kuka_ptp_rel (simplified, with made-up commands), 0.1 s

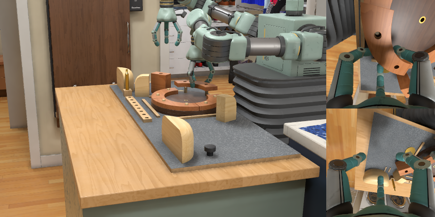R joints 120 62 -96 105 -121 135 99, 424 -358 202, 0 0 -100, 25 97 0, 78, tips 0 -47 147, 41 24 146, -41 23 147. L joints 90 -1 -78 103 -132 127 99, 374 -90 78, 0 0 -100, 76 65 0, 50, tips 0 40 147, 25 -16 145, -25 -16 145. Torso joints 278. Base. Camera 974 1565 479, -26 -93 -28, -96 27 0

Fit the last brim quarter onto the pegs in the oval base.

R: GRIP(78.4)
L: PTP_REL {A1 -0.01, A2 0.08, A3 0.02, A4 0.18, A5 0.01, A6 0.03, A7 0.08}
L: GRIP(35.1)
